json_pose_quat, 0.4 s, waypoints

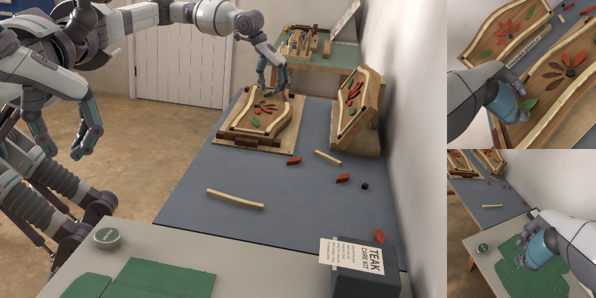R 400 -639 273, -1 0 -100, 94 35 -1, 19, tips 21 39 153, 33 78 155, 9 78 155. L 720 401 69, 0 0 -100, -93 38 0, 34, tips 21 -31 153, 33 -85 155, 9 -85 155. Camera 721 -1272 609, -9 89 -44, 99 12 6
{"right": {"position": [0.400, -0.639, 0.273], "rotation": [0.004, -0.570, -0.822, 0.001], "gripper": 0.019, "thumb": [0.021, 0.039, 0.153], "index": [0.033, 0.078, 0.155], "middle": [0.009, 0.078, 0.155]}, "left": {"position": [0.720, 0.401, 0.069], "rotation": [0.000, 0.559, -0.829, 0.001], "gripper": 0.034, "thumb": [0.021, -0.031, 0.153], "index": [0.033, -0.085, 0.155], "middle": [0.009, -0.085, 0.155]}}

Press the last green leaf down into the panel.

{"right": {"position": [0.400, -0.640, 0.273], "rotation": [0.003, -0.570, -0.822, 0.003], "index": [0.034, 0.077, 0.154], "middle": [0.009, 0.077, 0.154]}, "left": {"position": [0.713, 0.393, 0.065], "rotation": [-0.001, 0.530, -0.848, 0.000], "middle": [0.009, -0.085, 0.154]}}
